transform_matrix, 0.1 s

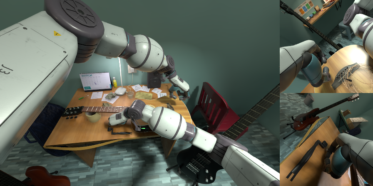R 647 106 7, 37 10 -92, -5 99 9, 0, tips 24 47 133, 28 67 135, 9 54 81. L 691 -307 167, -1 -1 -100, 34 94 -1, 5, tips 24 -40 133, 27 -76 135, 8 -54 93. Base. Head -6 40. Camera 226 -9 636, 76 -8 -64, -10 -99 0
right matrix: -0.928 -0.055 0.369 0.647 -0.019 0.995 0.101 0.106 -0.373 0.086 -0.924 0.007; gripper: 0.000; thumb: 0.024 0.047 0.133; index: 0.028 0.067 0.135; middle: 0.009 0.054 0.081
left matrix: -0.939 0.345 -0.007 0.691 0.345 0.939 -0.007 -0.307 0.004 -0.009 -1.000 0.167; gripper: 0.005; thumb: 0.024 -0.040 0.133; index: 0.027 -0.076 0.135; middle: 0.008 -0.054 0.093
base: 0.000 0.000 0.000
head: -0.100 0.700

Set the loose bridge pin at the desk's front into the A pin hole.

right matrix: -0.928 -0.055 0.370 0.644 -0.019 0.995 0.100 0.107 -0.373 0.086 -0.924 0.026; thumb: 0.024 0.049 0.132; index: 0.028 0.065 0.134; middle: 0.009 0.055 0.082
left gripper: 0.004; thumb: 0.024 -0.041 0.133
head: -0.101 0.700
